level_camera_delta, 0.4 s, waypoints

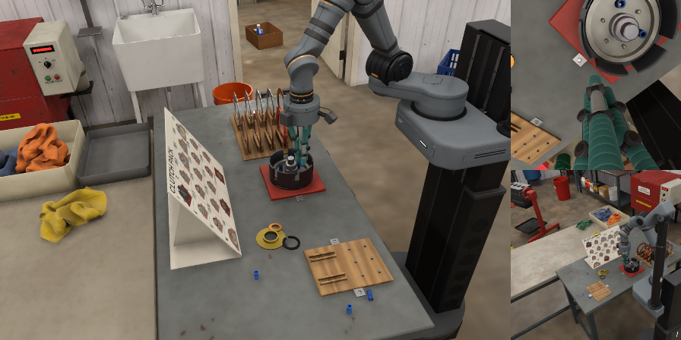R 95 733 1017, 1 100 0, -20 1 98, 11. Base. Camera 1753, -4 60 80, 100 6 0

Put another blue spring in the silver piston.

R478552543501500501497 B500500500
